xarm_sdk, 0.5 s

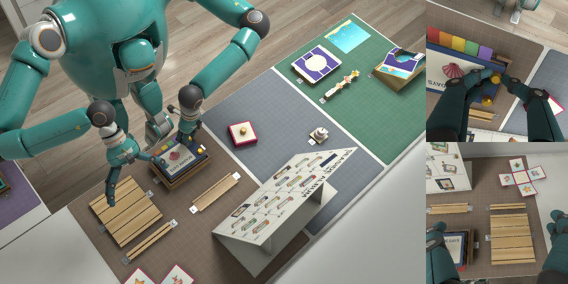R 489 -253 994, 63 -3 -77, -1 -100 3, 126, tips 0 -93 133, 12 92 135, -12 91 135. L 403 -1 877, -1 0 -100, -26 96 0, 12, tips 0 15 144, 12 -15 146, -12 -12 146. Base. Camera 914 -427 2016, -34 36 -87, 65 76 6
right.set_servo_cartesian([489.3, -253.4, 994.4, 177.8, -39.3, 0.6])
right.set_gripper_position(850)
right.move_thumb(0.0, -92.7, 133.4)
right.move_index(11.5, 91.9, 135.0)
right.move_middle(-11.5, 91.1, 135.3)
left.set_servo_cartesian([402.6, -1.0, 877.0, 179.8, -0.3, -164.7])
left.set_gripper_position(78)
left.move_thumb(0.0, 14.7, 144.5)
left.move_index(11.5, -15.3, 145.8)
left.move_middle(-11.5, -12.5, 145.6)
base.move(0.0, 0.0, 0.0)

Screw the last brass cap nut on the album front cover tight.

right.set_servo_cartesian([489.2, -253.4, 994.4, 177.8, -39.3, 0.6])
right.move_index(11.5, 91.8, 135.0)
right.move_middle(-11.5, 90.8, 135.2)
left.set_servo_cartesian([401.2, -1.9, 878.8, 179.8, -0.3, -138.2])
left.set_gripper_position(141)
left.move_thumb(0.0, 18.9, 144.9)
left.move_index(11.5, -19.3, 146.3)
left.move_middle(-11.5, -17.0, 146.0)
